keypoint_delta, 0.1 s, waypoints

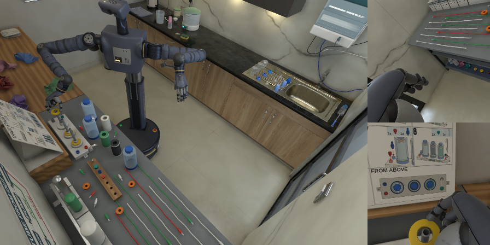R -757 1049 978, 13 86 -49, -97 0 -26, 32, tips 16 15 125, 16 78 125, 7 45 63, -10 43 56, -22 42 51. L 51 868 1035, 0 100 0, -25 0 97, 96, tips 15 12 123, 21 -106 124, 4 -106 125, -13 -107 122, -28 -104 102. Base. Camera 2079, 8 74 67, 99 -11 0

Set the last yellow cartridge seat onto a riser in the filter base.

R500520500487501497514501505t501511499i501488498m500500500r500500500l500500500 L499500499501500501500500501 B500500500
